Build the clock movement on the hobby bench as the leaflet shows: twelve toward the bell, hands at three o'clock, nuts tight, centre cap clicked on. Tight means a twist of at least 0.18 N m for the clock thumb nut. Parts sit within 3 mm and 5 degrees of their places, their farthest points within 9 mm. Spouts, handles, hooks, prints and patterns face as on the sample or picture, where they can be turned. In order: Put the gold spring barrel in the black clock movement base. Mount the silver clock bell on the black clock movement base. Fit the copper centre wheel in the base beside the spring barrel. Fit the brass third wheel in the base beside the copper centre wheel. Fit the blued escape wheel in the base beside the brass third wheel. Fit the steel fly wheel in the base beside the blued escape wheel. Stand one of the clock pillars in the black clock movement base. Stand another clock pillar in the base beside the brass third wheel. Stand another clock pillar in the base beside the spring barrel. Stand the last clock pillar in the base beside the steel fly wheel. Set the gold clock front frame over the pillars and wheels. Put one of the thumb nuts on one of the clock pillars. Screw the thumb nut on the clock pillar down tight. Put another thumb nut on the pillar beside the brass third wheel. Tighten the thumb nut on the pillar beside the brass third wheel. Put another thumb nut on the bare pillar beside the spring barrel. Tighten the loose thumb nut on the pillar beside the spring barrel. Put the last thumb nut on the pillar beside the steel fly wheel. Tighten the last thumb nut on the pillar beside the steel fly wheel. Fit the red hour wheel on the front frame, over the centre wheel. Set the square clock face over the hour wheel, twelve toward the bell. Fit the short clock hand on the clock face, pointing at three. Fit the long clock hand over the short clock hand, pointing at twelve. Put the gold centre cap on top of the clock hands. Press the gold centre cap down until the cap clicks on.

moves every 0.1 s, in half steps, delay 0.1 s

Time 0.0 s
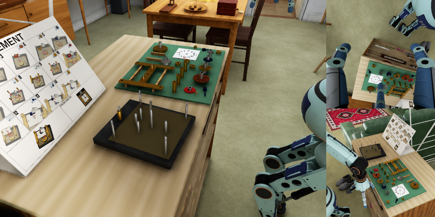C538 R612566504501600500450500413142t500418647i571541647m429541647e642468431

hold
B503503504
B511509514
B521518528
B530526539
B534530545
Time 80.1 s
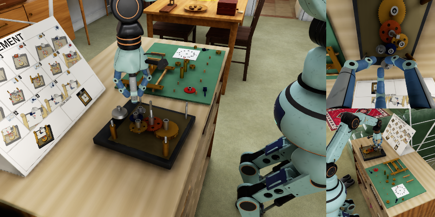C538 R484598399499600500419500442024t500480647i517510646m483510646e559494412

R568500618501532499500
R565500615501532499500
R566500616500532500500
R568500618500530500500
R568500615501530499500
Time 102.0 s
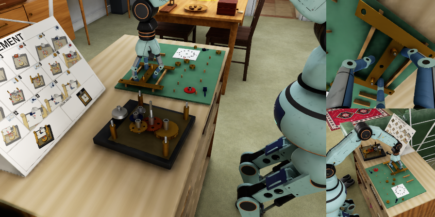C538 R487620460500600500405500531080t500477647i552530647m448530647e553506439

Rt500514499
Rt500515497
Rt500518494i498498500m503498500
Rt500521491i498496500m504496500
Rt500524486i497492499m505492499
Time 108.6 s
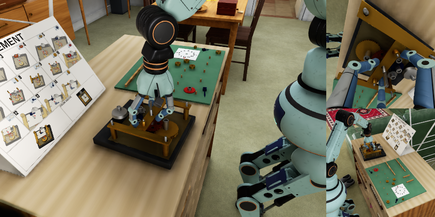C538 R495607379495600502408494540071t500486644i549532647m452532647e563492403

Rt500498502i500498500m500498500
Rt500501504i496493501m503495501
hold
Ri498497500m502497500
Ri498497500
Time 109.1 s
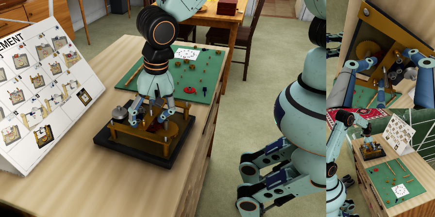C538 R495607379495600502408494540077t500483646i552531647m448532647e563492402

Ri498497500
Ri497496500m501498500
Rm501497500
hold
R499500501m502496501
R497498503i498496501
R497494503i499497501
R499488501499500499500i500499501m501499500
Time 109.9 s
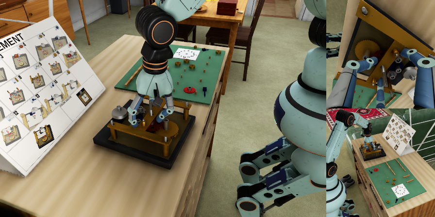C538 R494607379495600502408494540072t500483647i550528647m450528647e563492403

R500480500497500494500i501501501m500502500
R499472499496500490500i503503500m499504499
R497468500i502503499m498503499
R499470501i501501499m498501499
R501480501t500499500m499499500
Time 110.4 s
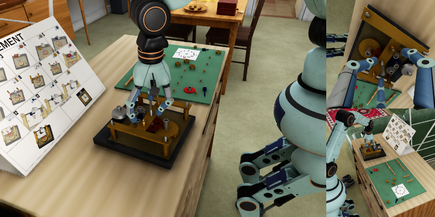C538 R494599379499600500408499540075t500483647i552531647m449531646e564491404

hold
hold
hold
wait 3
R499502499
hold
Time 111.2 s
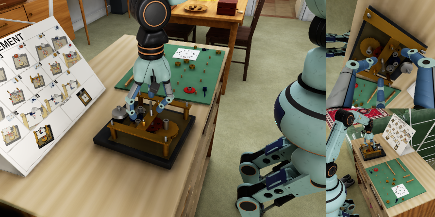C538 R494599379500600500408499540076t500483647i552530647m448530647e564491404

R500500500
hold
R500498503t500492500i495497500m505497500
R503488509499502499500i490494500m510494500
R508480520t500494500i490494500m510494500
R519484549500504500500i490494500m510494500
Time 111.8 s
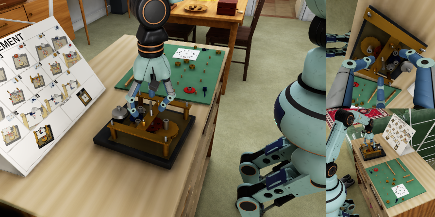C538 R494597381500600500409500541071t500476647i546527647m455526647e565490404

R529494577500506500500i490494500m510494500
R537504603500510500500i490494500m510494500
R541514616500514500500i490494500m510494500
R544518619500514500500i489494500m510494500
R545518620501516499500i489494500m511494500
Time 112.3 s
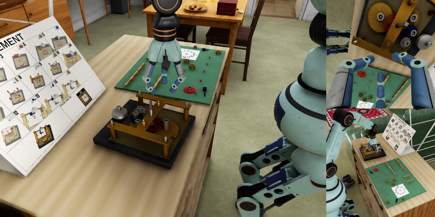C538 R505598408500600499413500549047t500475647i530517647m470517647e573483417

R545516620503516500500t500504499i496498499m504498499
R544516619503516500500t500512495i487492494m514492494
R545518617501518499500t500503499i495497498m504497498
R545518620501518499500t500507497i487493495m512493495
R545518620501516499500t500492503i503502503m496502503
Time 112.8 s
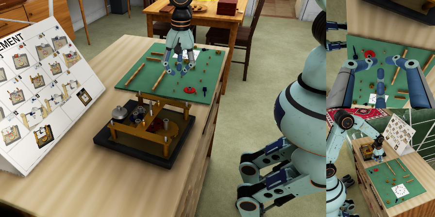C538 R517603441500600499422500563023t500482644i517510643m483510643e579480428

R545518620503516500500
R544518619503514500500
R542518617501514499500
R538518604501510499500
R532518589501508499500
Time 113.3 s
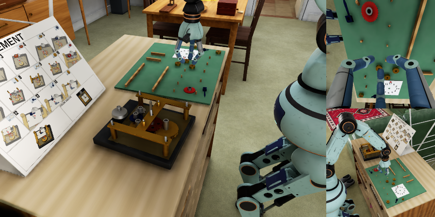C538 R529608472500600499431501572034t500475647i521512646m478512646e580483441

R520518556
R511520529503502500500
R504514513
R503508506
R501502501500500500500
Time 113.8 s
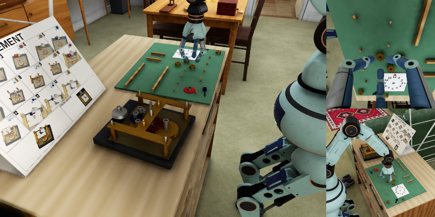C538 R532612481500600500433500574034t500475647i521513646m478512646e578485445

R500500500
hold
hold
R500512500
R501524499500502500500
R501532499
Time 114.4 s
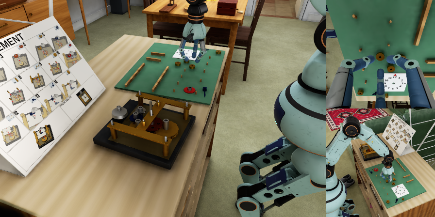C538 R532614481500600500433500574034t500475647i521513646m478512646e577486446

R500534500
R500530500
R500518500
R501508499
hold
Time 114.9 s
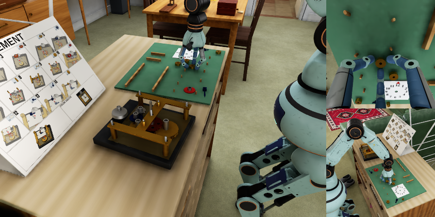C538 R532621481500600500433500574034t500475647i521513646m478512646e574489448

hold
hold
Rt500505500i496498500m504498500
hold
Rt500505500i496497500
Rt500504500i496497500m504498500
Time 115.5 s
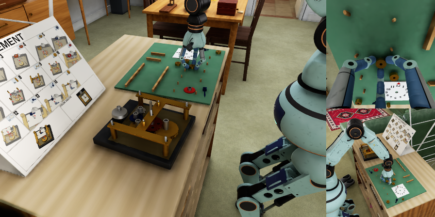C538 R532621480500600500433500574026t500480647i518511646m482511646e574489448

Rt500502499i498498499m502499499
Rt500505498i494496497m506496497
Rt500506497i493496496m507496496
Rm507496497
R500494500
